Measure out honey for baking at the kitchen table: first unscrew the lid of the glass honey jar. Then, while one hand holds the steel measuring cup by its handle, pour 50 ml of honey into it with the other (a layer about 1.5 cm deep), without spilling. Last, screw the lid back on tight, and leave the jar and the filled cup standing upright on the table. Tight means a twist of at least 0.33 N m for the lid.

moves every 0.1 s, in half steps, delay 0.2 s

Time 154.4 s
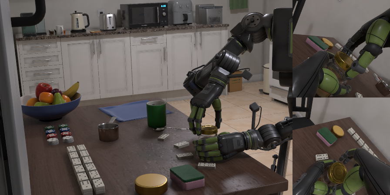C513 R549598560500600499415500447072t515503624i524590626m506590625r490540566l478539559e552580643 L543612565412519544547512588043t515488626i521426624m504434625r487428622l472422609e668584569

hold
R504498502
Rt500505500i500496500m500495500
hold
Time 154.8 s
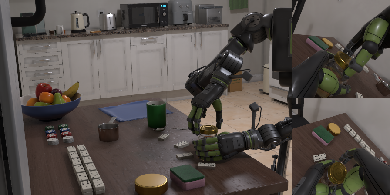C513 R549598560500600500412500452072t515503624i524590626m506590625r490540566l478539559e553580641 L543612565412519544547512588044t515488626i521425624m505434625r487428622l473422609e668584569

Rt500505500i500496500m500495500
Rt500505500i500495500m500495500
R502496501t500505500m500495500
Rt500505500i500495500m500495500
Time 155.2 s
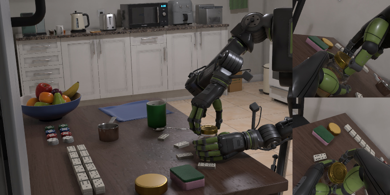C513 R549598560500600500412500452061t515509624i524586626m506585626r490540566l478539559e553580641 L543612565412519544547512587044t515488626i521425624m505434625r487428622l473422609e668584569

Rt500499500i500495500m500495500
Rt500499500i500495500m500495500
Ri499500500m500495500
Rt500509500i499497500m500497499r500500499
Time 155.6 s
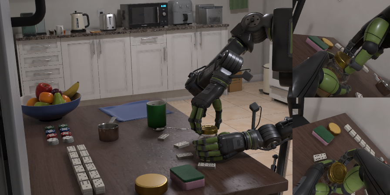C513 R549598560500600500412500452055t515510624i524581626m506580626r490540566l478539559e553580641 L543612565413519545547512587044t515488626i521425624m505434625r487428622l473422609e668584569

Rt501524497i499490499m500491497r500500497l501500498
Rt502537492i499482497m500485495
Rt503539489i499481496m500482494r500500497l501500497
R502498501t503540489i498479496m500480494r500500497
Rr500500497l501500498
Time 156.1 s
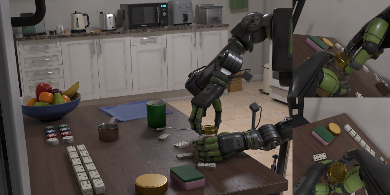C513 R549598560500600500412500452051t515513624i524580626m506578625r490540564l479539558e553580641 L543612565412519545547512587043t515488626i521425624m505434625r487428622l473422609e668584569

Rr500500497l500500498
Ri498479496r500500497l500500498
hold
Rr500501497l500501498
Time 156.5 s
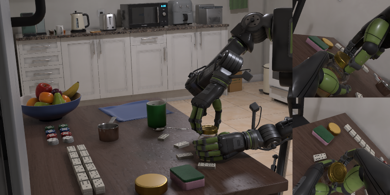C513 R549598561500600500412500452050t515513625i524580625m506577625r490540560l479539555e553580641 L543612565412519544547512588044t515488626i521425624m505434625r487428622l472422609e668584569

hold
hold
Rr499501499l500501499
R503498499500496500500
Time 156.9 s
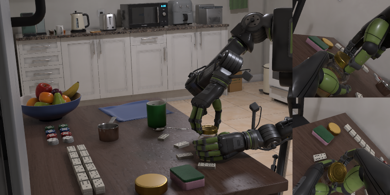C513 R549598561500600500412500452050t515513625i524580625m506577625r490541557l479540552e553580641 L543612565412519544547512588044t515488626i521425624m505434625r487428622l472422609e668584569

R503498499500476500500
R502498501500452500500r500501499l500501499
R504498502500428500500
R504498502500410500500
R505498502499402497500 Li500518497m500508497l502506501
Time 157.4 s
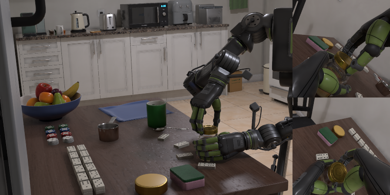C513 R549598560500600500427500432050t515513625i524580625m506577625r490542556l478542551e549578648 L543612565412519544547512588043t515488626i521425624m505434625r487428622l472422609e668584569

R505498504499402497500
R506498505499402497500 L503498499
R506498505501402498500 Li499516497l502504500
R505498504501402498500
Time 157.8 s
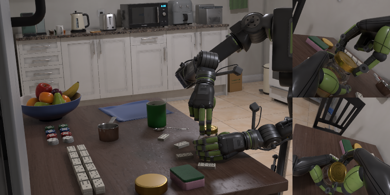C513 R549598560500600500481500402050t515514624i524580625m506578625r490542556l478542551e544572656 L543612565412519544547512588043t515488626i521426624m505434625r487428622l472421609e668584569

R505498504501400498500
R506496507501400498500
R506496507503398499500
R504496506503398499500
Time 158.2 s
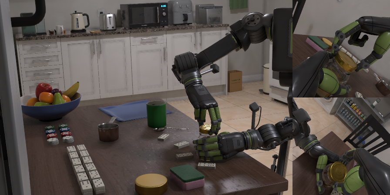C513 R549598560500600499550500413050t514514624i524580625m506578625r490542556l478542551e542567652 L543612565412519544547512588043t515488626i521427624m505434625r488428622l473421609e668585569

R504496506503404499500t507538489r500501500
R504496506502418501500
R504494506502436501500
R503488508504464502500e502474470
